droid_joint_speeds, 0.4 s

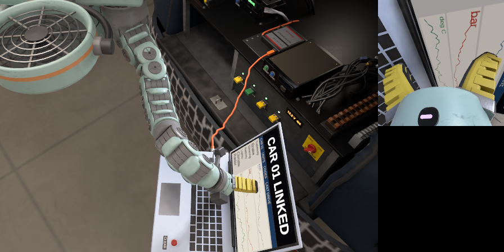R joints 48 22 13 11 48 -32 30, 597 -421 57, 64 1 -77, 77 2 64, 87. Torso joints 800. Camera 481 -761 866, -4 57 -82, 100 6 0

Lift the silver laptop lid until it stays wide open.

[-0.10, 0.05, -0.01, -0.05, -0.25, 0.00, -0.02, 0.00, 0.000]
